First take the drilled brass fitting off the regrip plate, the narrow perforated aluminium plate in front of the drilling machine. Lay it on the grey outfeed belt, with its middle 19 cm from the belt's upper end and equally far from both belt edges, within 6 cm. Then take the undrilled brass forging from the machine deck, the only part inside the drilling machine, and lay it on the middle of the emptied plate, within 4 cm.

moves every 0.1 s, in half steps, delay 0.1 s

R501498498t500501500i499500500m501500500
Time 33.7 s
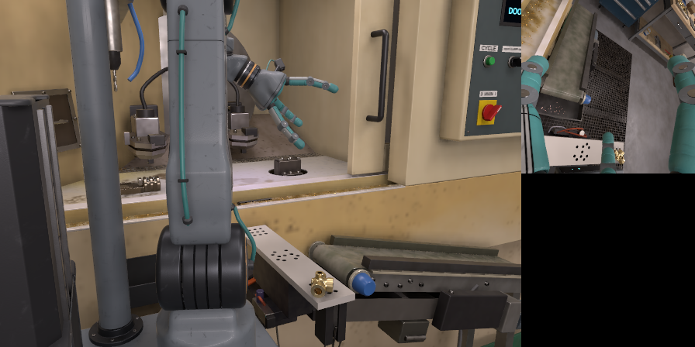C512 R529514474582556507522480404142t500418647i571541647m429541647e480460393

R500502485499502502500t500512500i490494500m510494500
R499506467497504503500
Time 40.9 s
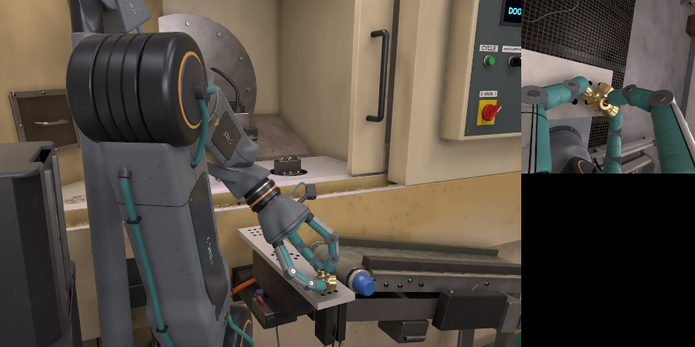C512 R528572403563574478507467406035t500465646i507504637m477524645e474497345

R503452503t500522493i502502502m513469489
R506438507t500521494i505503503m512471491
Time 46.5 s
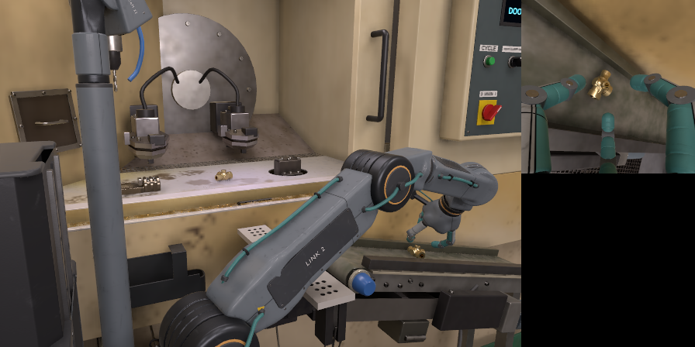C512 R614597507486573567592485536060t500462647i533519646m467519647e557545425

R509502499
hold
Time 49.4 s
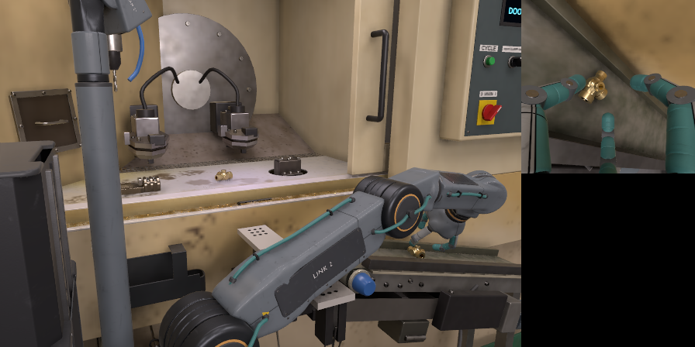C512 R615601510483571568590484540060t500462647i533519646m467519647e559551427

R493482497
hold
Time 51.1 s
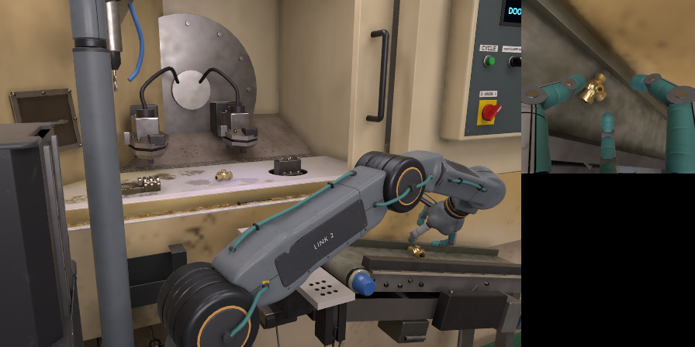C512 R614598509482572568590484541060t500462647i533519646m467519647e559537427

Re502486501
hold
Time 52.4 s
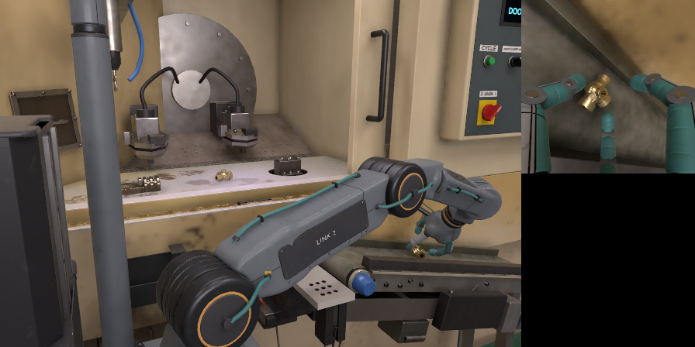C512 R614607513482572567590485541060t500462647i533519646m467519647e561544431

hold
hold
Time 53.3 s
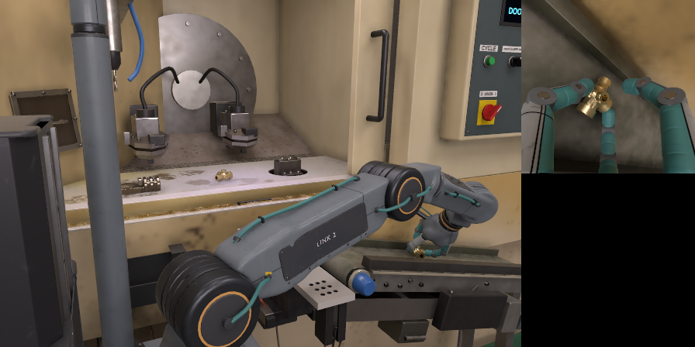C512 R614608514482572567590485541040t500472647i524514646m475515647e561544431

Rt500528484i468482478m535479475
Rt500527485i476486483m531477478
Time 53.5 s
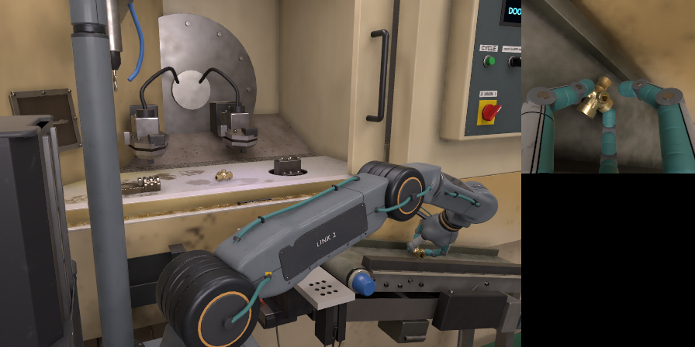C512 R614609514482572567590485541025t500474646i510506639m481517645e561544431

Rt500530484i485491490m526473479
Rt500529486i490493495m518473485
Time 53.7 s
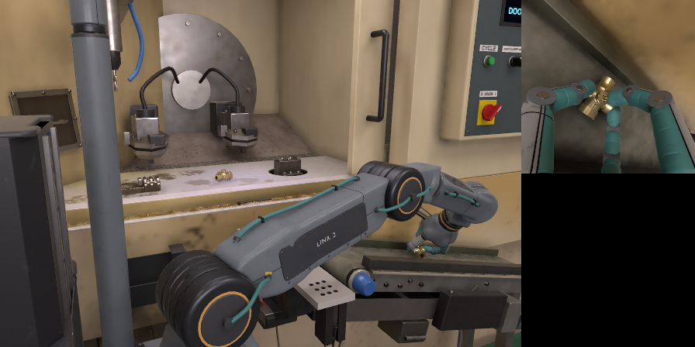C512 R614608514482572567590485541020t500474645i505504636m488518642e561544431

R499494497t500522491i498496501m508475492
R499480497t500516494i504500504m501478496
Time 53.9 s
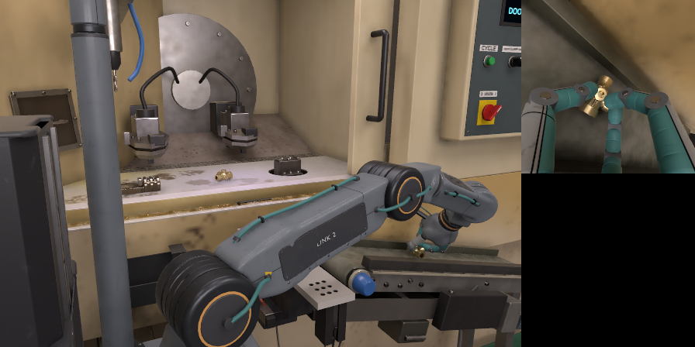C512 R614608514482572567590485541013t500478645i500503635m491516642e561544431

R499462497t500513495i508501505m497479497
R493442495t500512495i509503504m497482497
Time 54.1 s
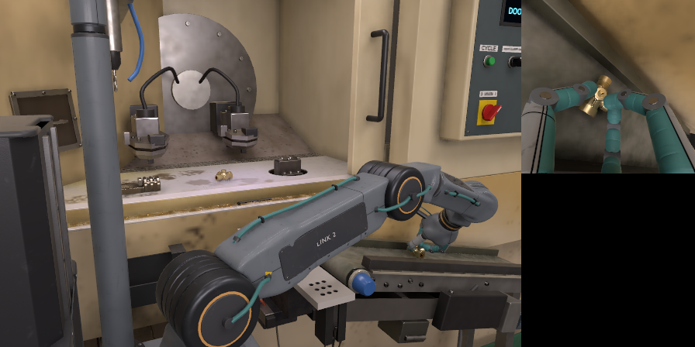C512 R614607514482572567590485541015t500476646i502502638m487514644e561543431

R489432491t500510496i507504504m500487497
R478434486t500509496i505504502
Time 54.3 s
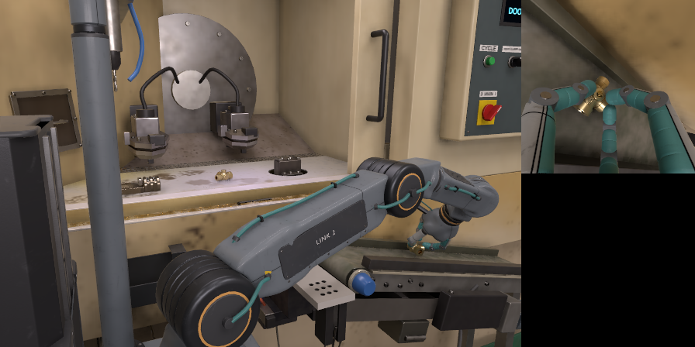C512 R614602514482572567590485540022t500475646i508504640m480511646e560539430

R473444482t500510496i502502501m507489496
R478464486500498500500t500512495i499500499m508489495
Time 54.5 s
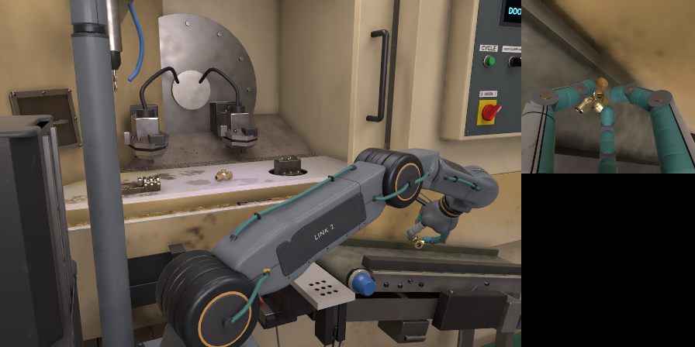C512 R612596513482572567590485540025t500475646i511506642m479511646e557533429

R487480490t500514494i497498498m510488494
R495492496m511487493
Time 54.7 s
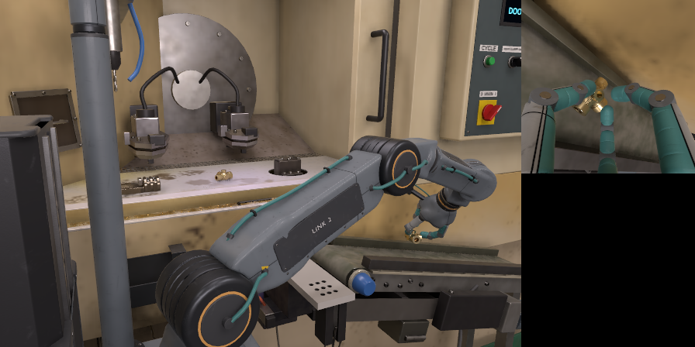C512 R610594512482572567590485541024t500475646i510506641m479511646e557530428

Rt500516494i496497498m513486493
Ri497498499
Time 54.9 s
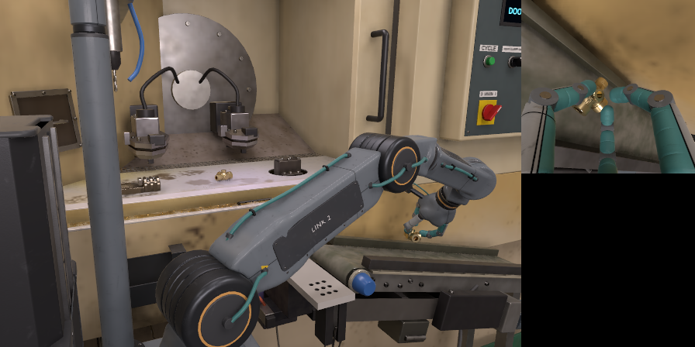C512 R610593512481572567590485541022t500475646i508505640m479511646e556530428

R495496496t500515494m511486494
R475494487502494501500t500514494i501501501m509486494
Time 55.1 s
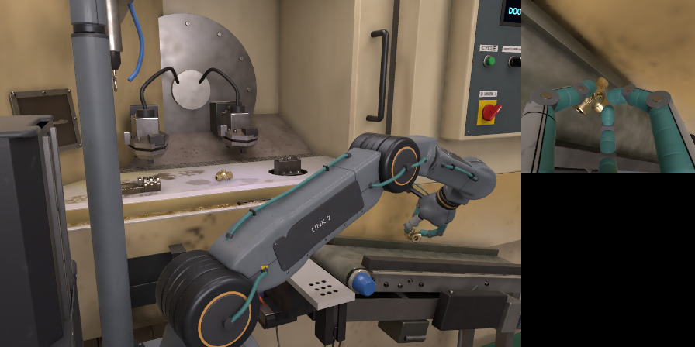C512 R610593512481572567590485541020t500476646i506504639m480512646e556530428

R449490477502488501500t500511496i504502503m507488496
R423490466504482502500t500510496i506503503m505490496
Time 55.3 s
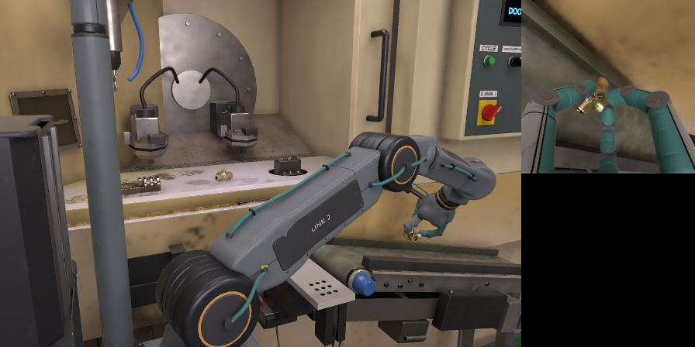C512 R607593511480571567589485543021t500476646i507504640m480512646e555527427

R408492460504480502500t500509497i506503503m504491497
R407500459504480502500t500508497i505503502m504493498
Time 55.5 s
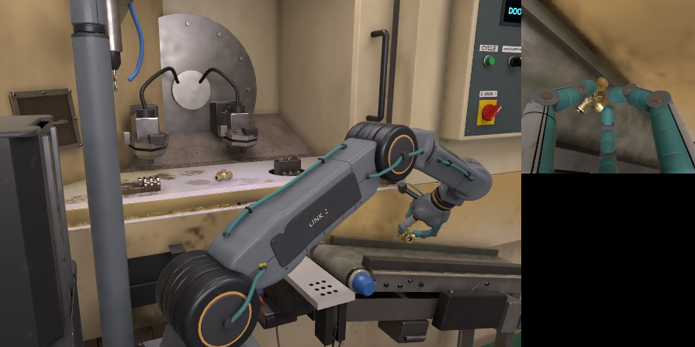C512 R600593508476570567587485547024t500475647i510506642m479511646e552520426

R416510463504480502500t500507497
R440526473503484503500
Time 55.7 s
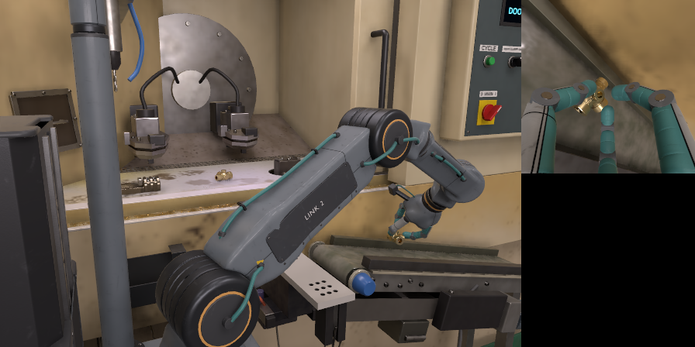C512 R592593505472569566584484552027t500476647i513507643m478512647e549515424

R464540483501488503500t500508497m506493497
R483540493501492503500t500509496i499499499m508492496
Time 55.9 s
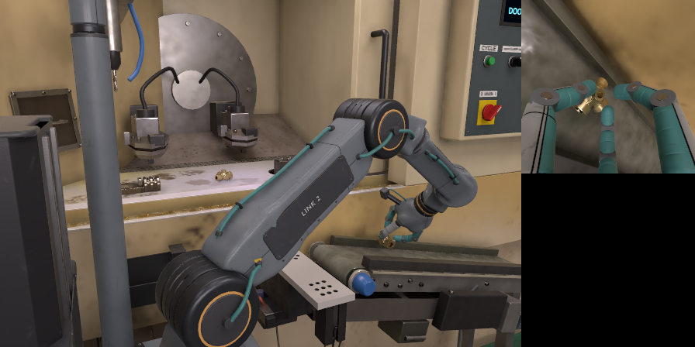C512 R587595503469569566582484556027t500476646i514508643m478512647e549515424

R493534497t500510496i497499499m509491495
R499518497
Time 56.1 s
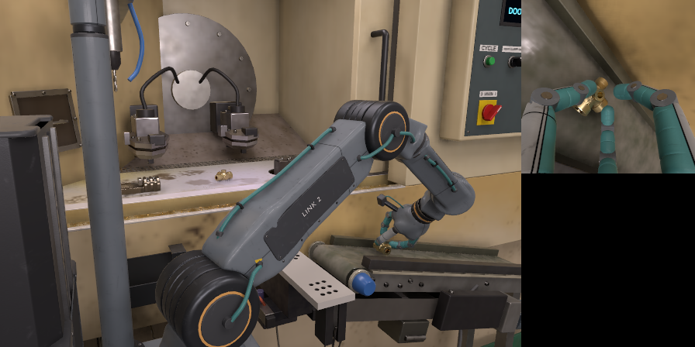C512 R585599502467568565580484557027t500476646i514508643m479512646e550516425

R499510497t500510496i497498499m509489495
Rt501511496i497498499m508487495
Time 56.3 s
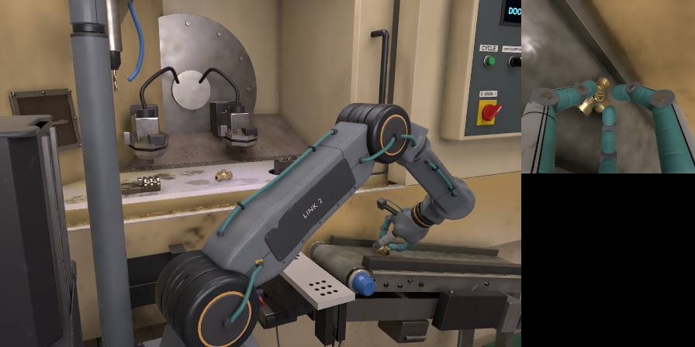C512 R585600502466568565580484558024t500477646i512507642m481513646e550517425

hold
hold
Rt500505498i501500500m504494498
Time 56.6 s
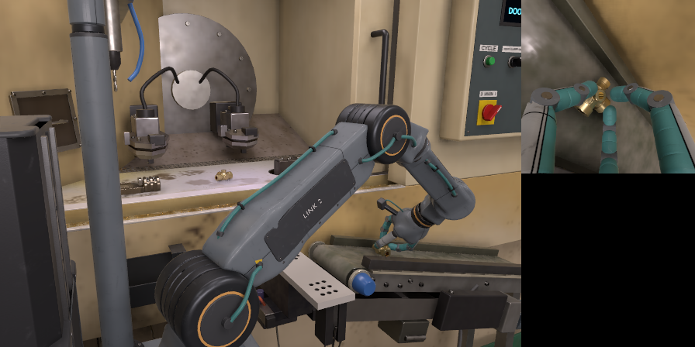C512 R585600502466568565580485558023t500477646i510505642m481514646e550517425

R502508501t500499500m500499500
Rt500498500i503502500m498501500
R500506500t500495500i504503501m496502500
Rt500489501i513508503m491504501
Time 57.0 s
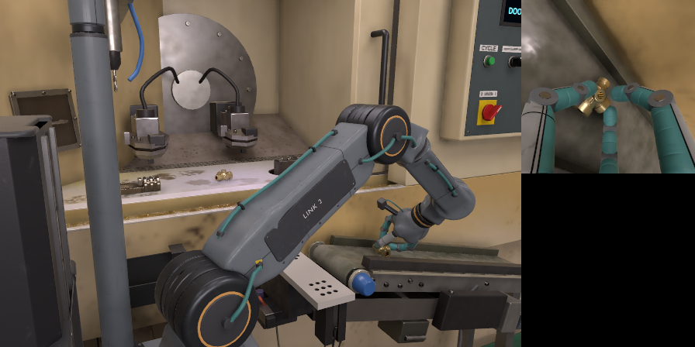C512 R585600502466568565580485558026t500476645i512507642m479515646e550517425

Rt500487502i515508504m491503501
Rt500487501i513507503
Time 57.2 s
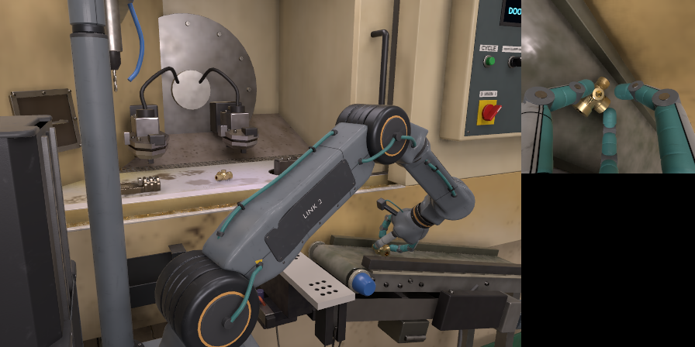C512 R585601502466568565580485558043t500467646i521512644m473517646e550517425

Rt500491501i508505502m497500500
Rt500500501i505503501
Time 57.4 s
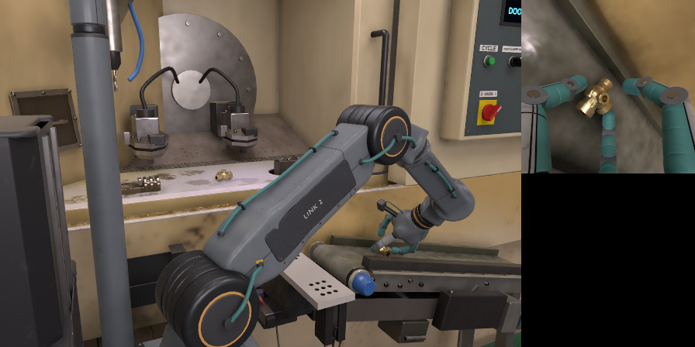C512 R585601502466568565580485558053t500461646i527515646m471518647e550517425

R501494498t500498500i508505501m494503500
R503472493t500499500
